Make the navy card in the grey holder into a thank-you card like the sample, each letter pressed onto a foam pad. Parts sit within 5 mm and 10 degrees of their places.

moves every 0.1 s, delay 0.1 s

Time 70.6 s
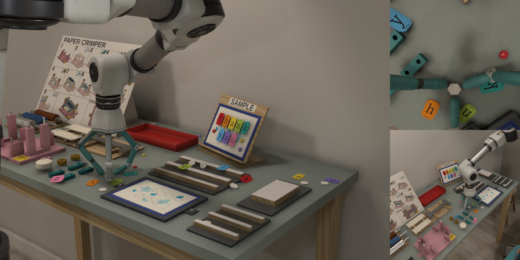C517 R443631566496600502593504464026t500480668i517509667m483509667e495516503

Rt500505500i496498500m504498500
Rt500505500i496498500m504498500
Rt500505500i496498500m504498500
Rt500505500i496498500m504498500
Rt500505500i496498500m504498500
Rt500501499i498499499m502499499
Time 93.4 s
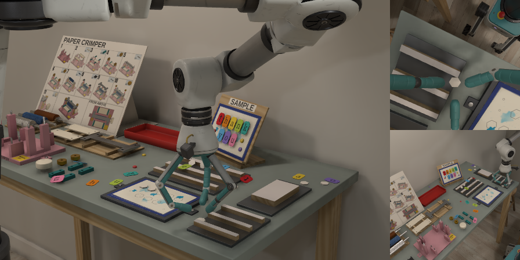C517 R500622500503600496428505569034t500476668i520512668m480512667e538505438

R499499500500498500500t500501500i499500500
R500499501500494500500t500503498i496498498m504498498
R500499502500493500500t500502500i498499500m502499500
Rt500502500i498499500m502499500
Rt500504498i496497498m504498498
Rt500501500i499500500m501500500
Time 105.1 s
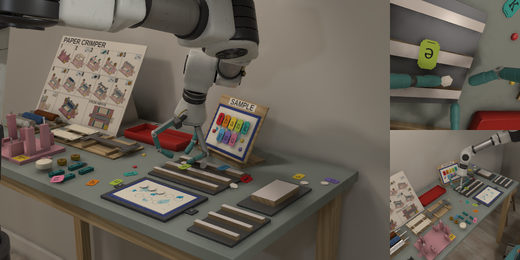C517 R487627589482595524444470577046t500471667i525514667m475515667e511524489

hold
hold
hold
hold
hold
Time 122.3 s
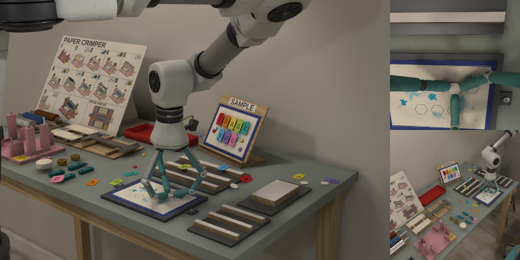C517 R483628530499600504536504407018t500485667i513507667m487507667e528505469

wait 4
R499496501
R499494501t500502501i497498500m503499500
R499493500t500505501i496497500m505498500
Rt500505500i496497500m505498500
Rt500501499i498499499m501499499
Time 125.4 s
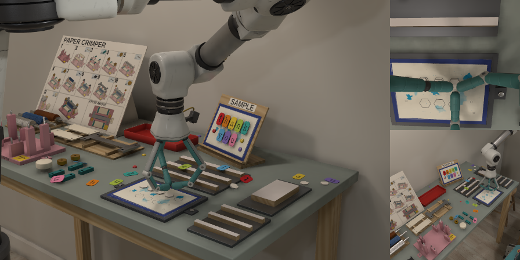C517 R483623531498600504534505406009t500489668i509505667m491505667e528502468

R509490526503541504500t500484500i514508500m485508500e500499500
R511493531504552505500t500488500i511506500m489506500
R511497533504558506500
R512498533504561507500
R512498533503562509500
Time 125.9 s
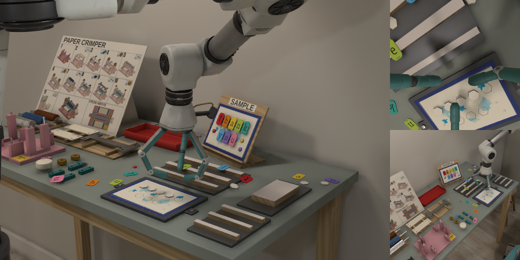C517 R487620542497599510473509404046t500471668i525515668m475515668e528502468

R512498532502562510500e497509505
R511499532501562511500e496509507
R511499532500562512500e495510508
R511499532500562513500e495512508
R512499533499562514500e494512509
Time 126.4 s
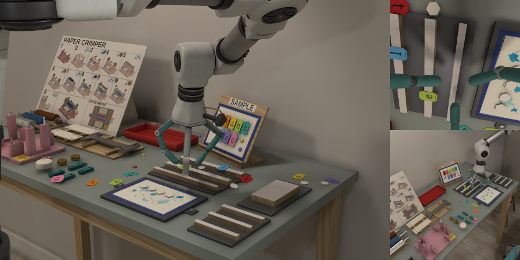C517 R492620556493598516408500461046t500471668i526515668m475515668e526506471

R512500533498561515500
R512500533498561516500
R512500533497559517500
R512502532497557517500
R511504530497549516500
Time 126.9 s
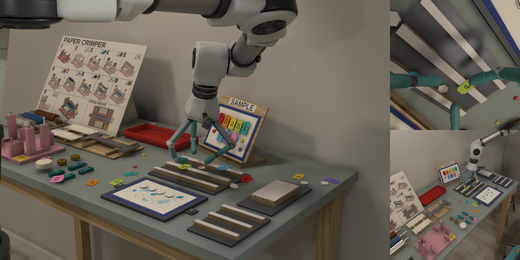C517 R497620570487597521413479544046t500471668i526515668m475515668e523511475

R509506526497540513500
R505504518498525509500
R502502509499513504500
hold
hold
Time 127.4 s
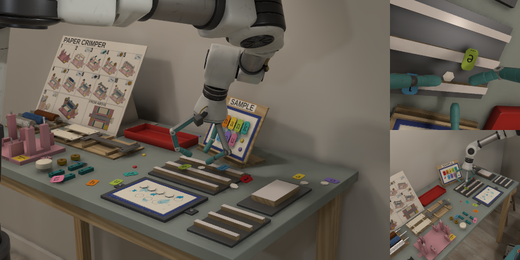C517 R500622579483596524444471577046t500471668i526515668m475515668e520517479

hold
hold
R498503501
R496507502
R496510502
R497509502
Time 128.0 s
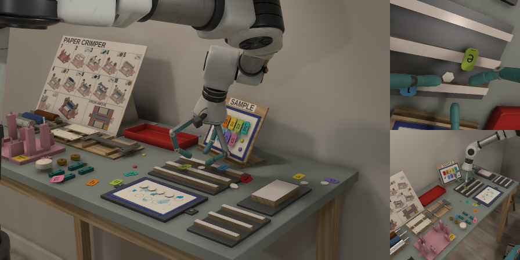C517 R500624579483596524444471577046t500471668i526515668m475515668e519518480

R498507501
R498505500
R495503502
R493501504
R490500507
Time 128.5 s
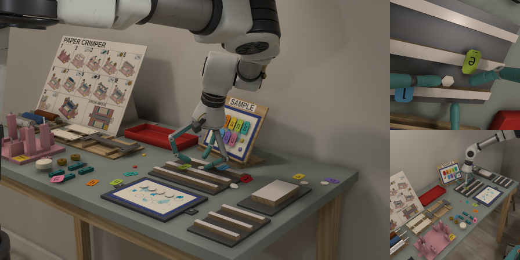C517 R499627580483596524444471577046t500471668i526515668m475515668e518520481

R488499508
R487499509
R487499509
R487499510
R487499510
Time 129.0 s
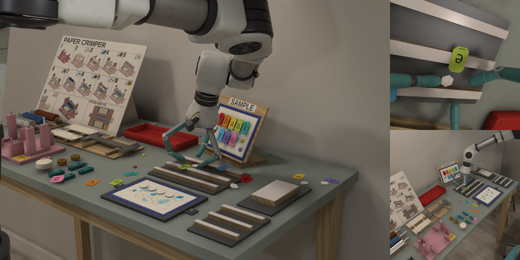C517 R495627583483596524444471577046t500471668i526515668m475515668e515521484

R487499509
R487499509
R487499509
R487499509
R486499509
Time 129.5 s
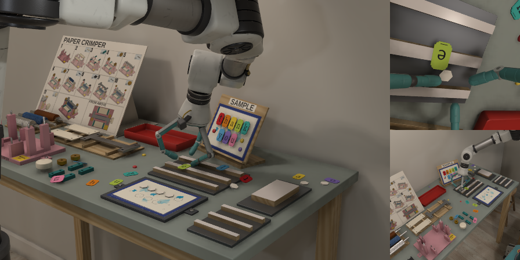C517 R490627587483596524444471577046t500471668i526515668m475515668e512521488

R486499509
R488499509
R488499509
R488499509
R489499508
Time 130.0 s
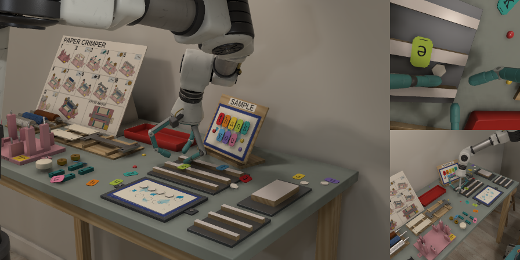C517 R485627591483596524444471577046t500471668i526515668m475515668e508522491

R492499506
hold
hold
hold
hold
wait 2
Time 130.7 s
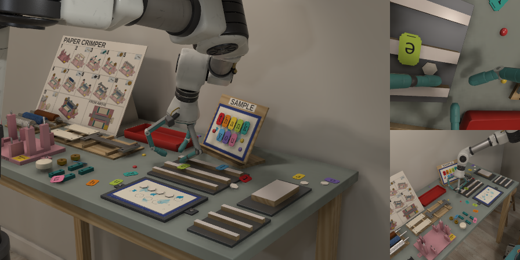C517 R483627593483596524444471577046t500471668i526515668m475515668e506523493

hold
hold
hold
hold
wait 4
Rt500499499
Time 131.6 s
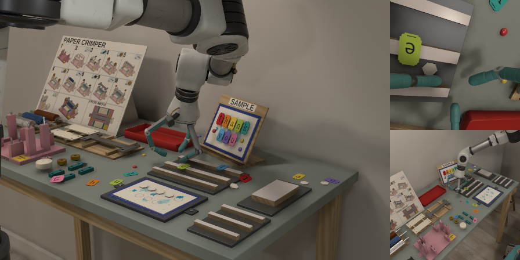C517 R483627593483596524444471577046t500471668i526515668m475515668e506523493

hold
hold
R499493499t500500501
R500488497501498501500t500500501
R501488489502486503500
R503492480504472506500
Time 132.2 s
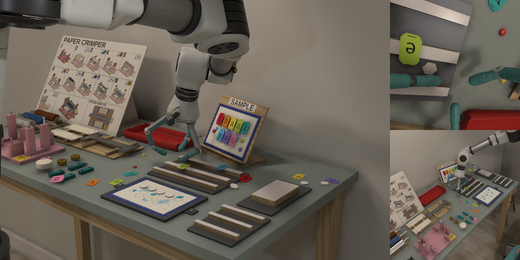C517 R483625593483596524444470577046t500470668i526515668m475515668e507522493

R504497473506461508500
R504498472508458509500
R502501479507469507500
R500504489504482504500
R499505497
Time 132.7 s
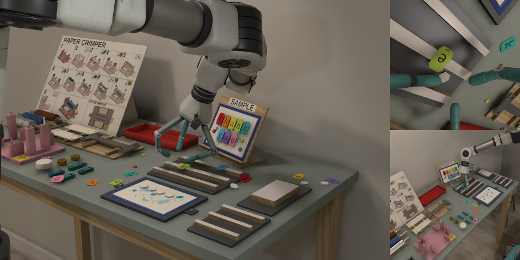C517 R484623583464591519419459543046t500470668i526515668m475515668e513528485

R497505500
R495503502
R492501504
R489500506
R487499508
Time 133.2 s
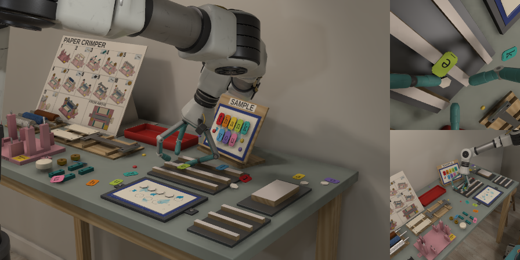C517 R483625583461590518417457537046t500470668i526515668m475515668e511530485

R486499508
R486499508
R487499508
R489499507
R492499504
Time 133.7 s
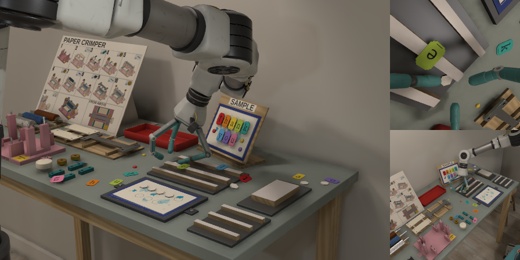C517 R478625586461591518417457537046t500470668i526515668m475515668e508531488

R494499502
hold
hold
hold
hold
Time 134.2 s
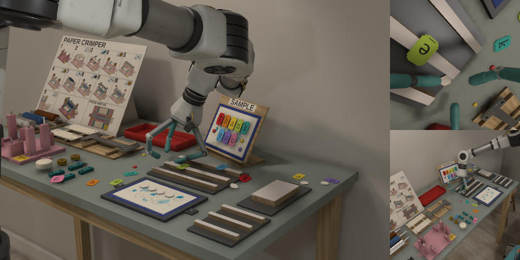C517 R476625587461591518417458537046t500470668i526515668m475515668e507531489

hold
hold
hold
hold
hold
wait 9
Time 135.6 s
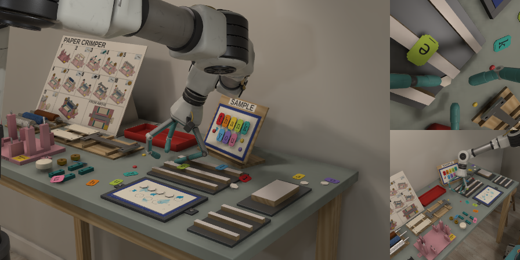C517 R476625587461591518417457537046t500470668i526515668m475515668e507531489

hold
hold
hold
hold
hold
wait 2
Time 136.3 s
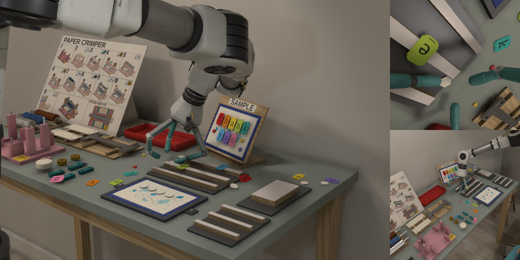C517 R476625587461591518417457537046t500470668i526515668m475515668e507531489

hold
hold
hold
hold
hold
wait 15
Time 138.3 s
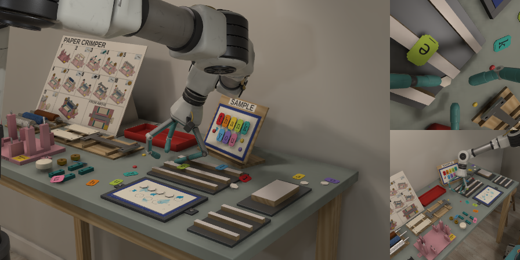C517 R476625587461590518417457537046t500470668i526515668m475515668e507531489

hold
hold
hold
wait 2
R500495499
R500492499499501499500t500503500i497499500m502499500
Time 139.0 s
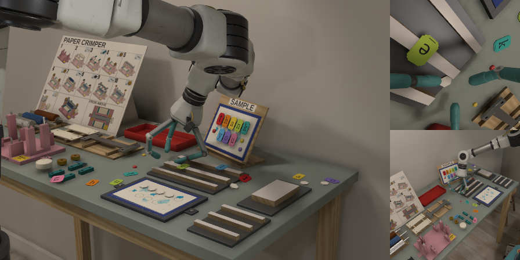C517 R476625587461591518417457537046t500470668i526515668m475515668e507531489

R501490499495505494500t500505500i496498500m504498500
R500492499489509486500t500505500i496497500m504498500
R500494500484514478500t500505500i496497500m504497500
R501495500482518473500t500502499i498499499m502499499
R503495500484518473500t500505498i494497498m505497498
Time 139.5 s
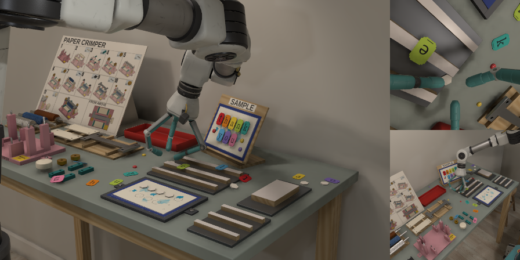C517 R478623586473596512417471547035t500476668i521512667m479512667e505524494

R503495500487516476500t500501500i499499500m501499500
R503496500492510484500t500503499i496498499m504498499
Rt500498501i502501501m499501501
R500498499m499501501
hold
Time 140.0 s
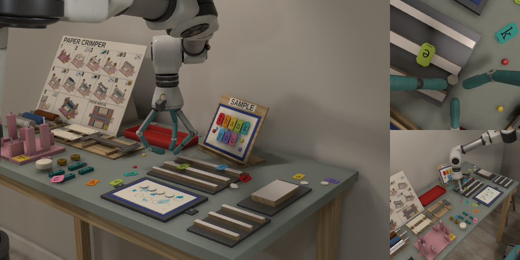C517 R481623586503600497424504565027t500480666i517510666m483510666e492516505

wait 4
R498499499
hold
hold
hold
R499507500500504500500
R500513500500507499500
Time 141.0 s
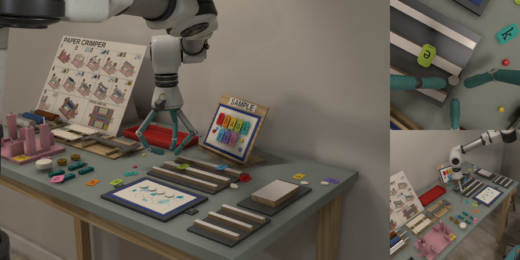C517 R481622585503600497424504565031t500478667i519511667m481511667e492516505

R500517500500507499500
R500515500
R499512499500502500500
R499508499
hold
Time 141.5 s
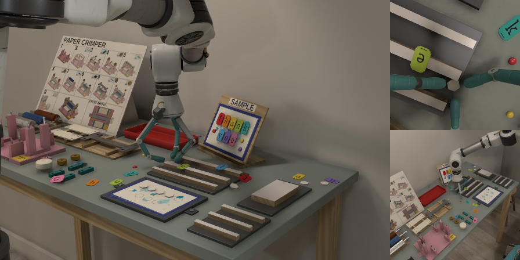C517 R481628585504600497429505570031t500478667i519511667m481511667e489520506

hold
hold
Rt500502500i498499500m502499500
Rt500504500i496498500m504497500
hold
Rt500504501i496498501m504497500
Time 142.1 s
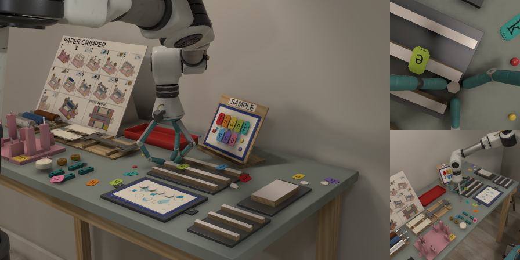C517 R481629585503600497429505570026t500481667i516509667m483510668e489521506

Rt500504501i496498501m504497500
Rt500505500i496498500m505497499
Rt500505500i495497500m505496499
Rt500505500i495497500m505496499
Rt500505500i499499500
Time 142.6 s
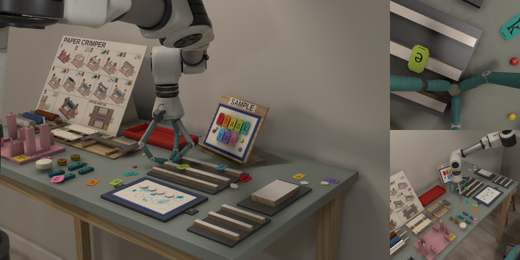C517 R481629586503600497429505570014t500487667i511506668m488509668e489521506

Rt500501499i498498498m502497498
Rt500503497i495497496m505496496
hold
Rt500503499m505496497
Rt500504499i494497497
Ri493497497m506495497
Rt500505498i492496496m507495496
hold
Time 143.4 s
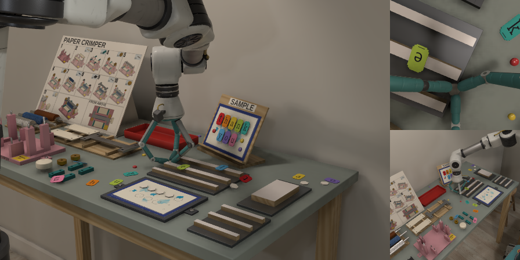C517 R481629585503600497429505570012t500488666i510505667m488508668e489521506

Rt500506497i491495495m509494495
hold
R499499500t500508496i491495495m509494495
R499496500
R499492500
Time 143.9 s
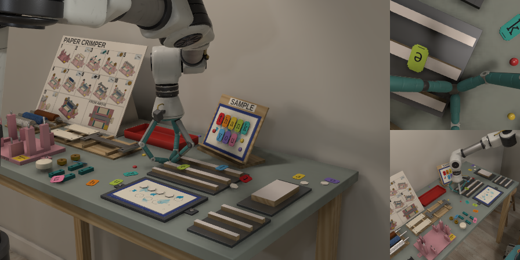C517 R481629585503600497429505570010t500489666i509505667m489507667e489521506

R499488500
R500485492500493500500
R501485480500480500500e524478490
R503487467500464500500
R503491458500450500500
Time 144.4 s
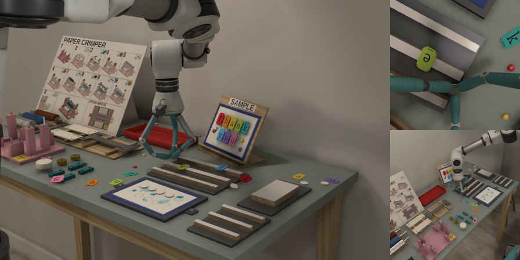C517 R482625582504600497421505561010t500489666i509505667m489507667e493517505

R503494453500441500500i491494495m509495496
R503497451499436500500
R503498451499434500500
R503498452499433500500
R503499452499433500500
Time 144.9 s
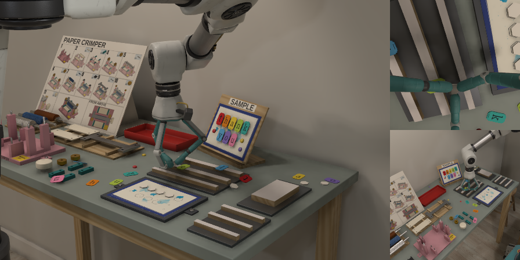C517 R484623564505600501402505481010t500489666i509505667m489507667e510507493

R503499452499433500500
R504499451499433500500e527491465
R504499451500433500500
R504499451500434500500
R503501451500434500500
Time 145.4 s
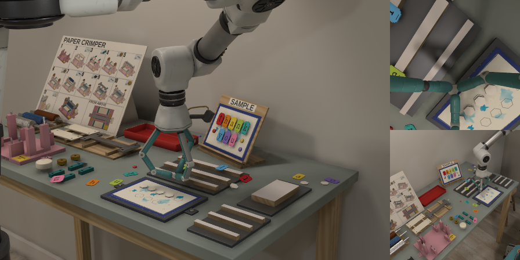C517 R486623544502600505458505409010t500489666i509505667m489507667e522502478

R503503454499440500500
R502505459499448500500e515499471
R501505470499462500500
R500503483499478500500
R499501493500490500500
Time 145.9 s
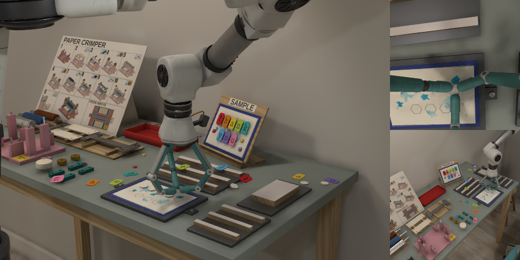C517 R487625527498600505530505405010t500489666i509505667m489507667e530501465

Rt500508495i491493494m509496496
hold
hold
hold
hold
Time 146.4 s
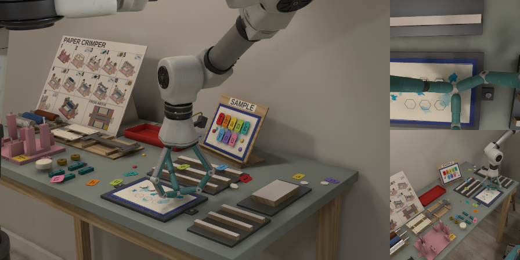C517 R488625526498600505535505407009t500490665i509503667m490508668e530501464

R499499500t500504499i493498497m506495496
Rt500504500
Rt500500504i498500503m501498502
Rt500500504i498500503m502498503
R499499500t500502503i497499502
R498499501500499500500t500495501i504503500m495502500
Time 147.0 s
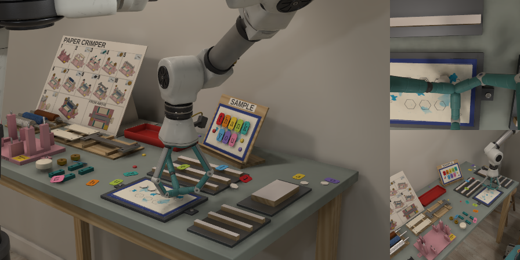C517 R488625526498600505535505407000t500494667i505502668m495504668e530501464

R496498505500497500500t500489500i509506499m490505499
R494498509500494500500t500488500i511507499m489506499
R493498512500493499500t500492500
R494498512500493499500
R495498508500495500500
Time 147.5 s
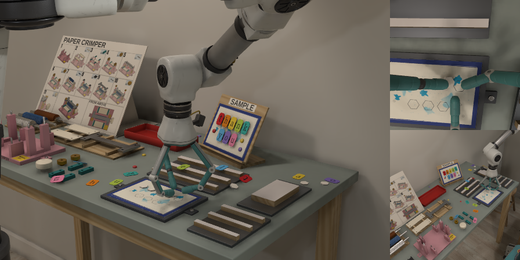C517 R487625529498600504540505408024t500481668i516509668m484509668e529501466

R497498505500497500500
hold
hold
hold
R499498499498496498500t500497500i503502500m497502500
R499496497496492495500t500491500i508505500m492504500
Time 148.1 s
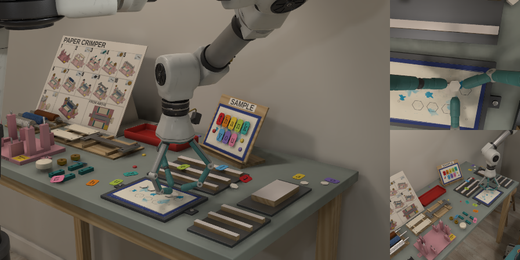C517 R486625531498600504544505410026t500480668i517510668m483510668e528501468

R499496496494487492500t500491500i508505500m492505500
R499496496492484491500
R499497495490482490500t500498499
R500497495489481490500
R500497495488481491500e486499523
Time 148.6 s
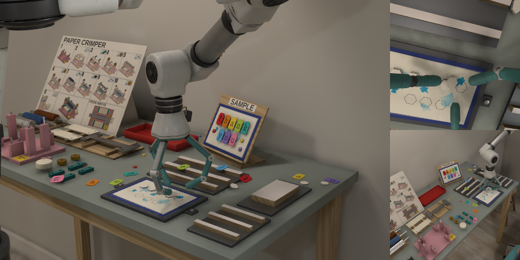C517 R487624529507600496559493419046t500471668i525515668m475515668e525499474

R500497495488481491500
R500497495489483492500
R499498496490485493500
R499501497
R499504498496495498500
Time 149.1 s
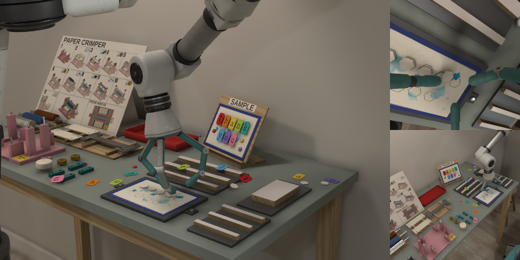C517 R488623526521596485575474439046t500470667i525515668m475515668e518498484

R499506498e502511498
R500505499e502512498
R502503500e504510495
R504501500e504504495
R506500499
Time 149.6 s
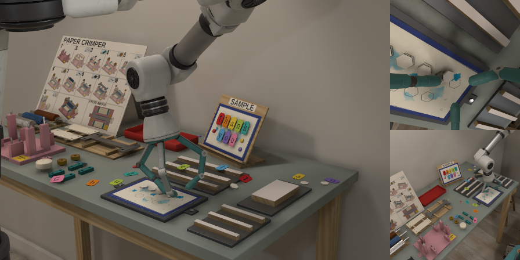C517 R489625526524595482577470444046t500470667i525515668m475515668e517501485

R506500499
R507499499
R506499499
R504499499
hold
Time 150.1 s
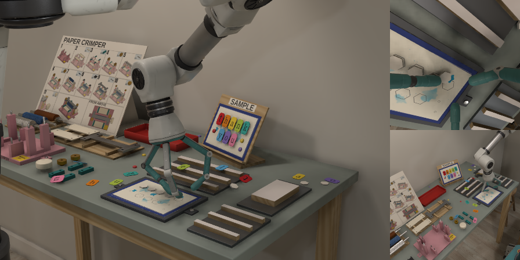C517 R492625525524596482577470444046t500470667i525515668m475515668e518501483

R500499500
hold
hold
R498498502505508503500t500505500i495497499m505497499
R497496503510515506500
R496497505515523510500t500505501m504497500
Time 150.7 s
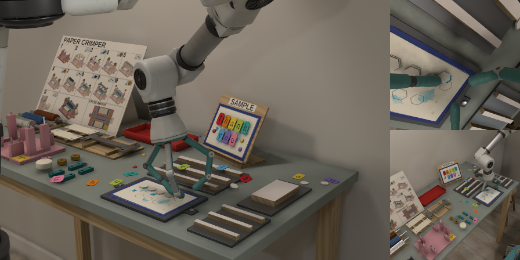C517 R492625526523596483576471442044t500472667i524514668m476515668e519502482

R496499505517527512500t500501500i499499500m501499500
R495500506517530514500t500503499i496498499m504498499
R496501506515528514500t500502500i498499500m502499500
R496505505510520511500t500503499i498499499m502499499
R497509503506511506500t500500501i501500501m499500501
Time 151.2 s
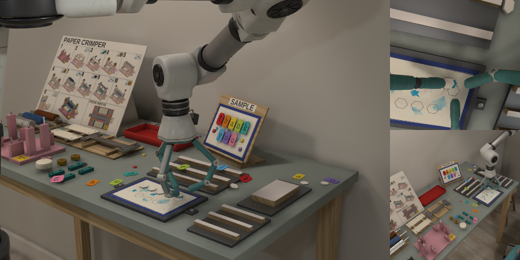C517 R490625529503600499552498415030t500478667i518511667m482511667e529504467

R498509502
R498508501t500502501i498499501m502499501
Rt500505500i496498500m504498500
Rt500505500i496498500m505497500
Rt500505500i496498500m500499500
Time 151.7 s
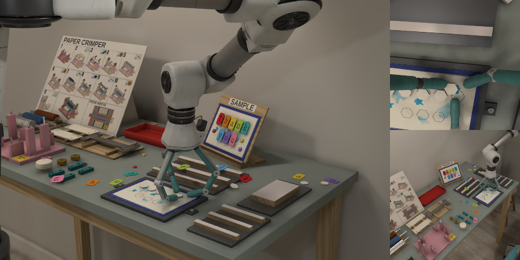C517 R489629530498600504543505410026t500481668i517510667m483510667e530508464

Rt500505500i496498500m498501500
Rt500505500i496497500
Rt500505500i496497500
Rt500505500i496498500
Rt500505500i496498500
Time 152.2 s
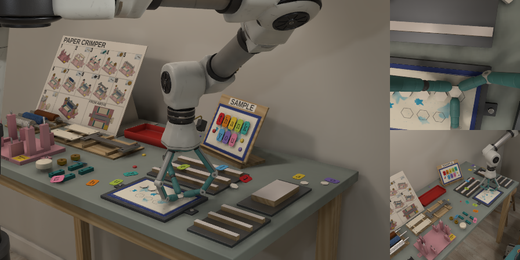C517 R489629530498600505544505410016t500489667i511506667m483510667e530508464

Rt500500499i499500500m502499500
Rt500502498i496497497m506497497
hold
Ri496498498m504498498
hold
Rt500502499i495498498m504498499
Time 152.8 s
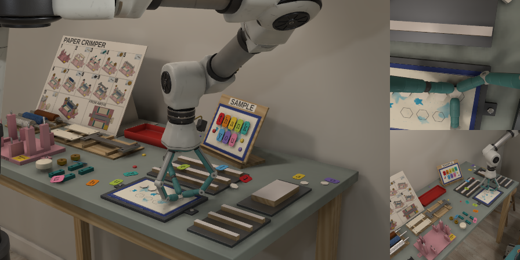C517 R489629530498600505544505410012t500492666i509505667m484509666e530508464

Rt500503499m505497499
hold
Rt500504498i494496497m506497498
Rt500505497i493496496m507496497
R498498500
